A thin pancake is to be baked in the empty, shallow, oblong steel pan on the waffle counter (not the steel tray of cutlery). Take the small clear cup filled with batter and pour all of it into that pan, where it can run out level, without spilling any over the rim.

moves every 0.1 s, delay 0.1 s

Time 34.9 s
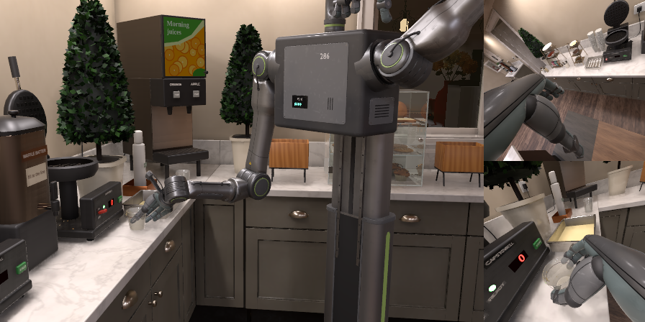C511 R406631643426567508511500599059t518514648i525593649m505589650r486583645l467607630e510605662 L557478471500600500578500562114t518513647i525376648m505376649r485375645l467377622e662423504

Rt500494500i500507500m500509499r500509500l500506498
Rt500492500i500509500m500513499r500513500l500509496
Rt500491500i500510500m500514500r500515500l500509496
Rt500493500i500508500m500511500r500516500l499508496
Rt500497500m500506500l499507497
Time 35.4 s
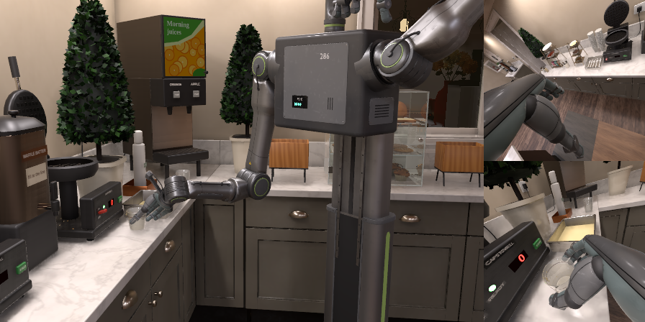C511 R406631643426567508511500599082t518504648i525604649m504604650r485599645l468614627e509605662 L557478471500600500578500562114t518513647i525376648m505376649r485375645l467377622e662423504

Rl499504498
Rt500502500r500502500
R501499501t500499500i500503500m500503500r500504500l500503499
R504497501t500495500i500507500m500506500r500507500l499506497
R508493500t500491500i500509500m500509500r500509500
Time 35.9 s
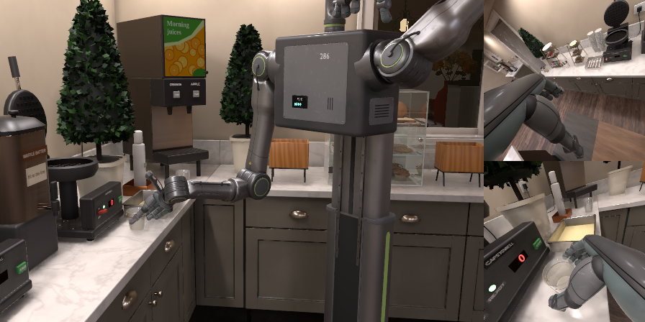C511 R406631643426567508511500599089t518502648i525609650m504610649r485610645l467619625e509605662 L557478471500600500578500562114t518513647i525376648m505376649r485375645l467377622e662423504

R515486499
R521479498
R528472498
R532467498
R534464497l500499501
